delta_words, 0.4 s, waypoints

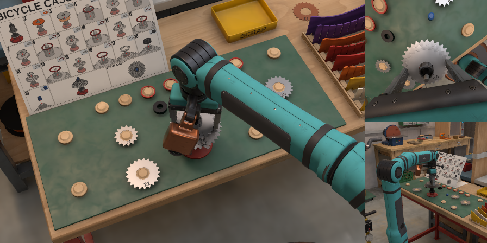R 8 1027 664, 0 100 0, 99 0 -15, 95. Camera 1143, -2 84 54, 100 2 0

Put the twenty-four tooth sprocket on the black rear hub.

R down 6 tipaway 0 open 14
